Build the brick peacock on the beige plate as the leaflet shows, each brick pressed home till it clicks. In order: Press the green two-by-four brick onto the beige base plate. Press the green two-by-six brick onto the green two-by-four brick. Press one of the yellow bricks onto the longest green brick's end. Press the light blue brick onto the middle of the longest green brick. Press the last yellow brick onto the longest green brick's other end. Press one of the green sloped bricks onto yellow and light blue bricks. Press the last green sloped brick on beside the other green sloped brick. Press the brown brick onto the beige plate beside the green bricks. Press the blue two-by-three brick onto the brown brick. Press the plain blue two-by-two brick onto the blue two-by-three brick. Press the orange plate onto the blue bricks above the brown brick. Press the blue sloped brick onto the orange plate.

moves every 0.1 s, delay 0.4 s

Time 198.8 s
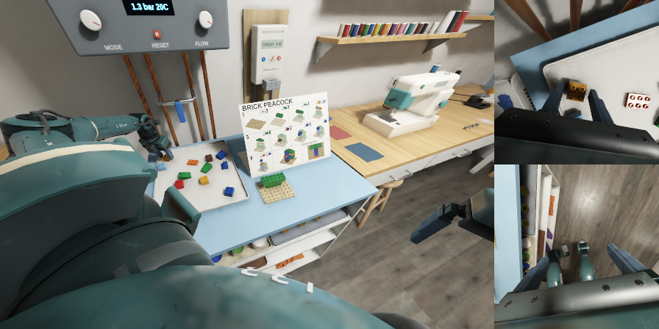C542 R587576273500600500573500431110e621531206 L404627402506597524597500478046e400546319 E543542

L500500500500500500460
hold
L500498499
L500489497
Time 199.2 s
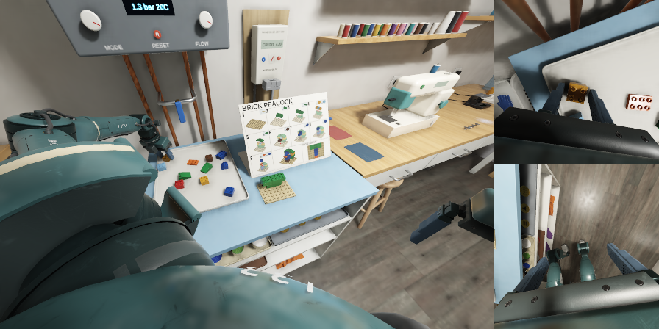C542 R587576273500600500573500431110e621531206 L404628402506597524597500478041e400546320 E543542

L500479492
L507479479
L515484467
L525491461500502500500
